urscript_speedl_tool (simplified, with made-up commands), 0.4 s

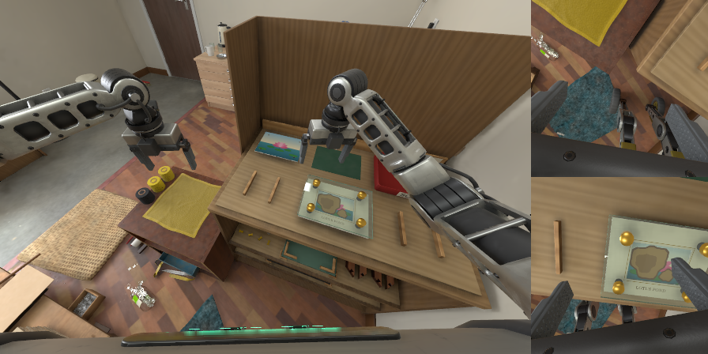R 170 378 379, 0 100 0, 100 0 2, 110. L -264 364 340, 0 100 0, 100 0 2, 110. Base. Camera 1355, 0 78 63, 100 0 0

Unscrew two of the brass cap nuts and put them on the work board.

right: speedl(in_tool([0.000, 0.000, 0.000, 0.00, 0.00, 0.00]), a=5)
right: rq_move(0)
left: speedl(in_tool([0.000, 0.000, 0.000, 0.00, 0.00, 0.00]), a=5)
left: rq_move(0)
set_base([0.000, 0.000, -0.570])
